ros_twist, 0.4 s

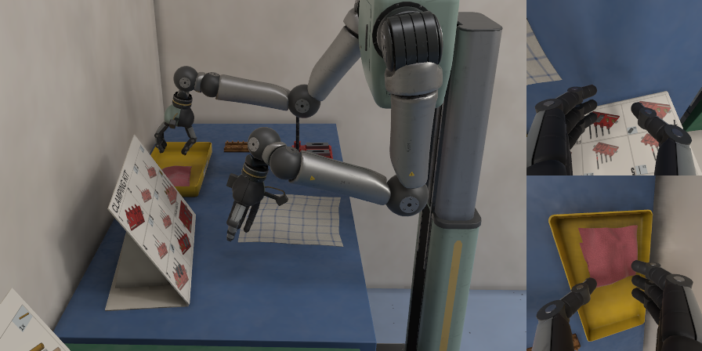R 682 -300 968, 25 -2 -97, 97 -1 25, 50, tips 0 -35 145, 23 33 147, 0 33 147, -23 33 147. L 448 177 955, 32 4 -95, 20 97 10, 49, tips 0 34 145, 23 -33 146, 0 -32 146, -23 -32 147. Base. Camera 320 1424 1699, 4 -90 -43, -100 -4 -2

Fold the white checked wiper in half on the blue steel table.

right_twist: {linear: {x: -0.033, y: 0.025, z: 0.014}, angular: {x: -0.01, y: -0.07, z: 0.01}}
right_gripper: {position: 0.050}
right_thumb: {thumb_x: 0.000, thumb_y: 0.000, thumb_z: 0.000}
right_index: {index_x: 0.000, index_y: 0.000, index_z: 0.000}
right_middle: {middle_x: 0.000, middle_y: 0.000, middle_z: 0.000}
right_ring: {ring_x: 0.000, ring_y: 0.000, ring_z: 0.000}
left_twist: {linear: {x: -0.002, y: -0.014, z: 0.017}, angular: {x: -0.37, y: 0.08, z: 1.03}}
left_gripper: {position: 0.050}
left_thumb: {thumb_x: 0.000, thumb_y: 0.000, thumb_z: 0.000}
left_index: {index_x: 0.000, index_y: 0.000, index_z: 0.000}
left_middle: {middle_x: 0.000, middle_y: 0.000, middle_z: 0.000}
left_ring: {ring_x: 0.000, ring_y: -0.005, ring_z: 0.000}
cmd_vel: {linear: {x: 0.000, y: 0.000}, angular: {z: 0.000}}
